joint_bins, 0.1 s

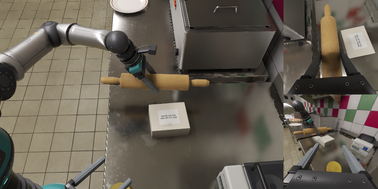R joints 14 11 -9 139 -124 76 -16, 381 22 179, 52 83 -22, 85 -53 2, 80. L joints 21 76 -12 109 -115 75 28, 449 402 91, 54 6 -84, 11 -99 -1, 56. Torso joints 221. Camera 493 -213 829, -9 60 -80, 99 14 -1

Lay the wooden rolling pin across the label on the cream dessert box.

128 128 128 127 128 128 128 255 141 118 120 127 121 137 129 147 128
